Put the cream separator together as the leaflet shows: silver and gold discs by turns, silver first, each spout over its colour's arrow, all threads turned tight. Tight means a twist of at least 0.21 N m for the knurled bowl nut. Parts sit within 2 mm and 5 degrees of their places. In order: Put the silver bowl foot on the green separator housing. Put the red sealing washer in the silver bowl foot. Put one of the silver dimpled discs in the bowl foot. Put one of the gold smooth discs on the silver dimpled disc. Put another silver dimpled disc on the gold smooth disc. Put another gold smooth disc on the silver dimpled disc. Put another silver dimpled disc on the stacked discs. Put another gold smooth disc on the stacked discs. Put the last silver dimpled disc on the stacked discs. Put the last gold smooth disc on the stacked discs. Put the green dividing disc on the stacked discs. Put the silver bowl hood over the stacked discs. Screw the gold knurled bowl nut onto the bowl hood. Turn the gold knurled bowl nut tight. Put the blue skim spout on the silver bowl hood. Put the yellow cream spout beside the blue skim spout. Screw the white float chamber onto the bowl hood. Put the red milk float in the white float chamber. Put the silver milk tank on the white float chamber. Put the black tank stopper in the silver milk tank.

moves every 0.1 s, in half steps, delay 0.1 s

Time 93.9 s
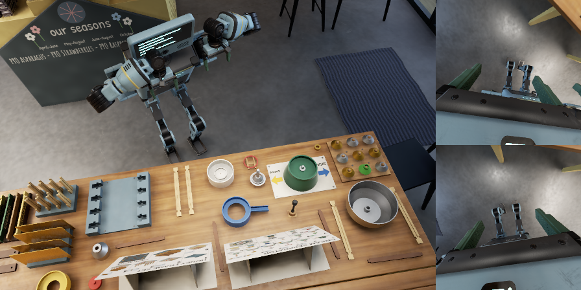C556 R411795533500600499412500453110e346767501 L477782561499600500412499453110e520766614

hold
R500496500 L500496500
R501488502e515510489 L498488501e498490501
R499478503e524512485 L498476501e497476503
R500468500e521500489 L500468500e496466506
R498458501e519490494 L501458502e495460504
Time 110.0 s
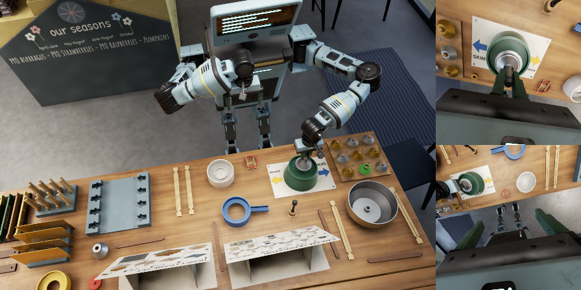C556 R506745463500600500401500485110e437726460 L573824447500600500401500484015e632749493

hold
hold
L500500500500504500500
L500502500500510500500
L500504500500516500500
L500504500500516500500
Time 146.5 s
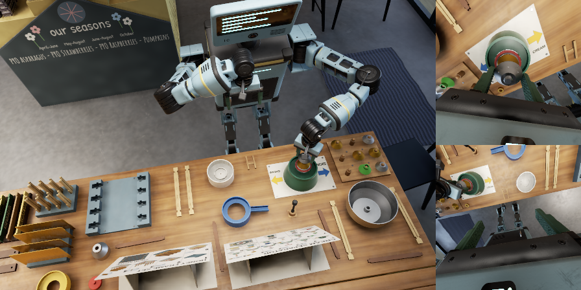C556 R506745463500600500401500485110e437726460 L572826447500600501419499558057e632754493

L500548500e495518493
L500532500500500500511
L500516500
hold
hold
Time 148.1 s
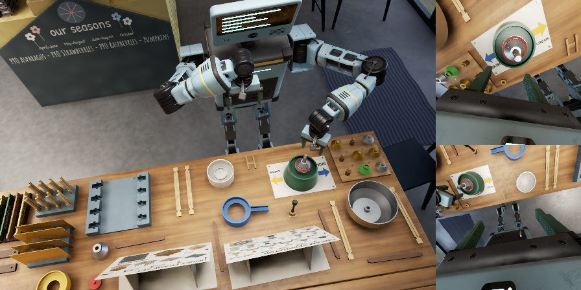C556 R505745463500600500401500485110e437726460 L582819454500600500416499554068e639749501

L575548557500490500500
L573546558500488500500
L573546558502488499500
L574546555502490499500e535518581
L574546555500490500500
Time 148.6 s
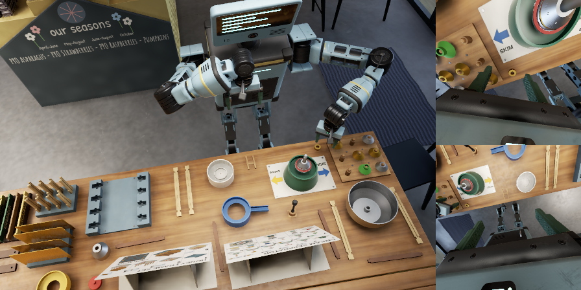C556 R506745463500600500401500485110e437726460 L602832470500600501411499545068e653757522

L572544556499490498500
L571548559499490498500
L565548550500490500500
L555550542500492500500
L534544524500494500500
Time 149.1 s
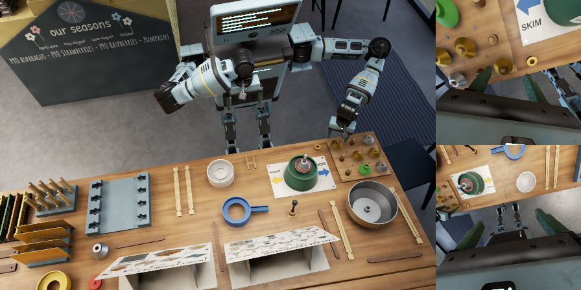C556 R506745463500600500401500485110e437726460 L622846486500600500407500536068e659763548

L513534510
L503518501
hold
hold
hold
L499514498
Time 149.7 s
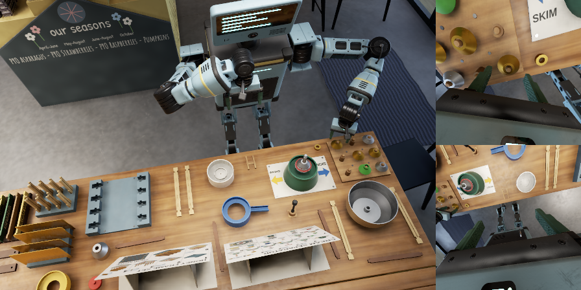C556 R506745463500600500401500485110e437726460 L624851487500600500406500535068e659764549

L499530498
L498538501
L498540501499500498500
L500536500
L500528500
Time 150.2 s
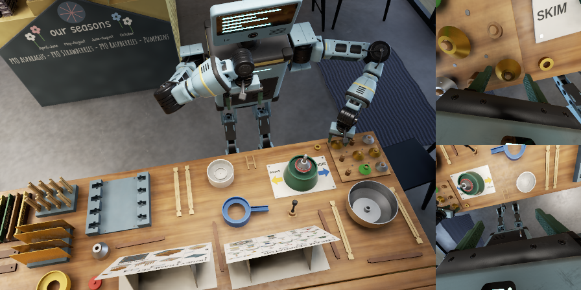C556 R506745463500600500401500485110e437726460 L624860487501600500406501535068e658765545

L500516500
L500506500
hold
L500500500500500500486
hold
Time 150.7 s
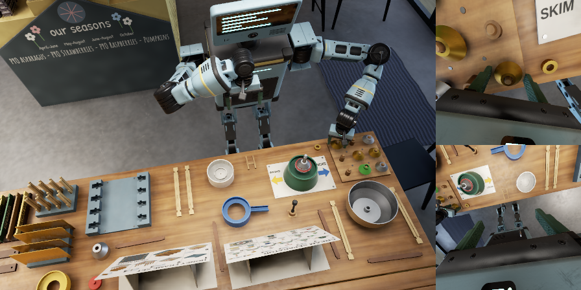C556 R506745463500600500401500485110e437726460 L624863487501600500406501535068e658767543

hold
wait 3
L500486500
L497468499
L491446493
L479430483e502478499
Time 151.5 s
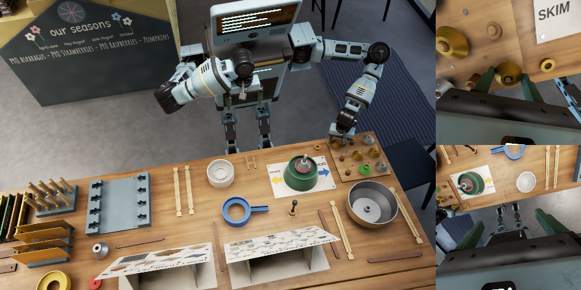C556 R506745463500600500401500485110e437726460 L623858487501600500406501535057e658765545

L461430469
L447434458
L439440454
L437442451
L437444451
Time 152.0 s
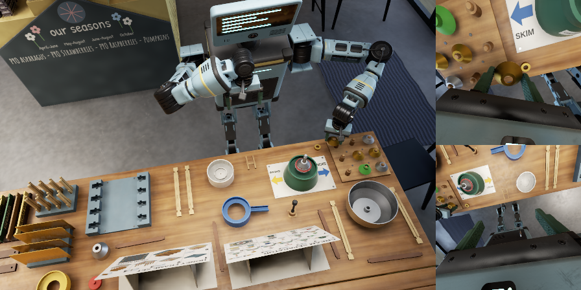C556 R506745463500600500401500485110e438726460 L612841478501600499406501535057e657761536

L437444451
L436444452
L436444452e466466432
L437442451
L437444449
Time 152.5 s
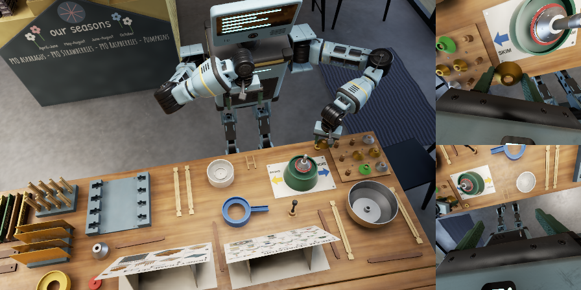C556 R506745463500600500401500485110e438726460 L593824463501600500406501535057e648752513

L435448450
L435454450501500502500
L436478452e446482441
L442504457
L464520472
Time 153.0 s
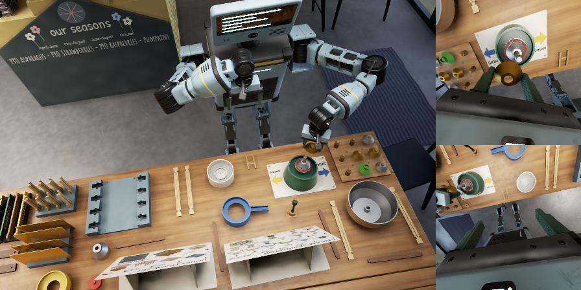C556 R506745463500600500401500485110e437726460 L576813449500600500406500535057e634747496

L486526488
L497518499
hold
hold
hold
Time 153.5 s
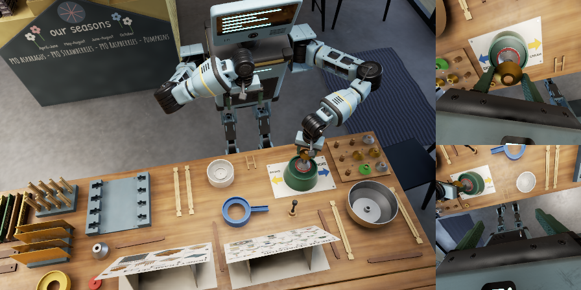C556 R506745463500600500401500485110e437726460 L573818447500600500406500535057e633749494

L502512499
L501524497
L500528500499500498500
L500524500
L500526500
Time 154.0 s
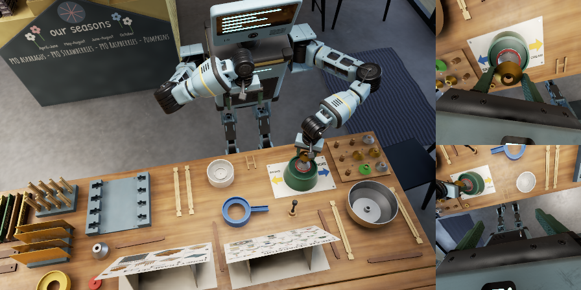C556 R506745463500600500401500485110e437726460 L573822447500600500406500535057e632751493

L499532498
L500544500e495516493
L500552500e494520492
L500546500e495520493
L499532503500502500511
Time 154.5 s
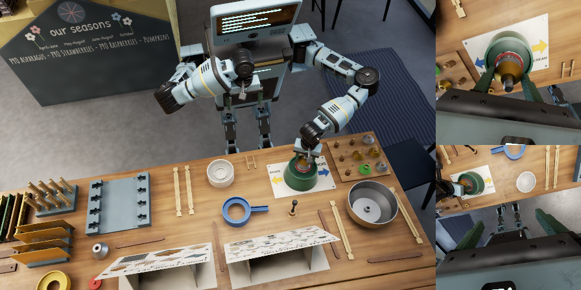C556 R506745463500600500401500485110e438726460 L573833446501600500406501535057e631757491

L500514500
hold
hold
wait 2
L500484500
L500464500
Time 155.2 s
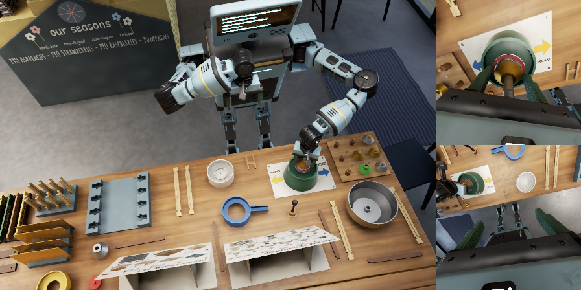C556 R506745463500600500401500485110e438726460 L573836447501600500407501535068e631757491

L500440500
L504422500
L523420508
L547436517502502499500e535468540
L569476524502506499500e546486552
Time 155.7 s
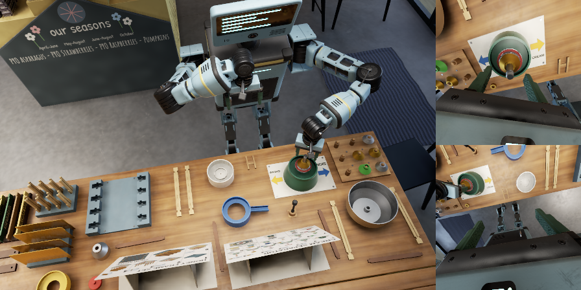C556 R505745463500600500401500485110e437726460 L576818448501600500407501536068e636749497

L585512531500506500500e556508563
L593530534501508502500e556520569
L592532532500508500500
L593532529500506500500
L594532527502506499500
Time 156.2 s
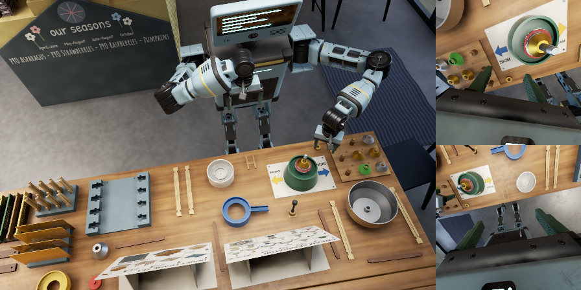C556 R506745463500600500401500485110e437726460 L599822456500600500409500542068e650753516

L596532520502508499500
L596532515500508500500
L597532508500508500500e519510549
L596532500499508498500e511506535
L596532491499506498500
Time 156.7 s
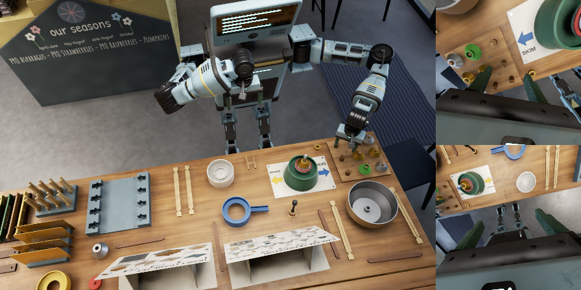C556 R506745463500600500401500485110e437726460 L626831461500600500413500549068e656758531

L597532487500506500500
L595536483502508499500
L596532476500508500500
L594532475500506500500
L592532476499506498500e492510471
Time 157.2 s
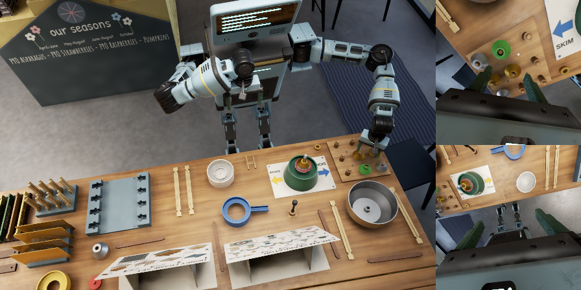C556 R506745463500600500401500485110e437726460 L650839457499600501416499554068e656761531

L584536477499508498500e488512468
L572538480e486518462
L545536487
L518534497500502500500
L502518499
